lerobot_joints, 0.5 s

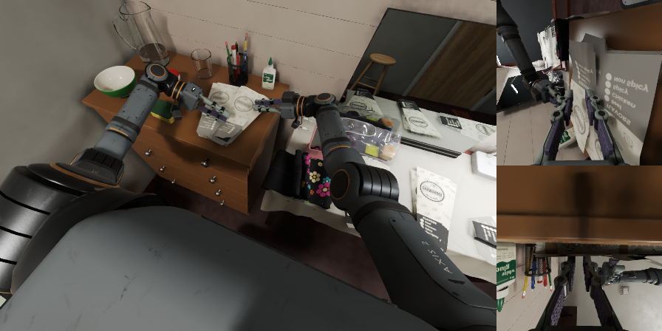R joints 54 -20 22 62 -69 -96, 609 203 37, 0 94 -34, -100 0 0, 14. L joints 13 45 80 104 -90 6, 502 294 49, 15 -85 -50, -8 49 -87, 22. Torso joints 628. Camera 113 28 544, 43 19 -88, 40 -92 0
{"right_j1.pos": 54.1, "right_j2.pos": -19.7, "right_j3.pos": 22.3, "right_j4.pos": 61.5, "right_j5.pos": -68.7, "right_j6.pos": -95.7, "right_grip.pos": 13, "left_j1.pos": 13.2, "left_j2.pos": 44.9, "left_j3.pos": 79.9, "left_j4.pos": 103.6, "left_j5.pos": -90.3, "left_j6.pos": 6.2, "left_grip.pos": 21, "t1.pos": 628.3}

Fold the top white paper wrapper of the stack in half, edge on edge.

{"right_j1.pos": 54.4, "right_j2.pos": -19.7, "right_j3.pos": 21.7, "right_j4.pos": 61.4, "right_j5.pos": -68.5, "right_j6.pos": -95.8, "right_grip.pos": 13, "left_j1.pos": 5.3, "left_j2.pos": 52.7, "left_j3.pos": 88.6, "left_j4.pos": 111.9, "left_j5.pos": -84.4, "left_j6.pos": 7.9, "left_grip.pos": 21, "t1.pos": 628.1}
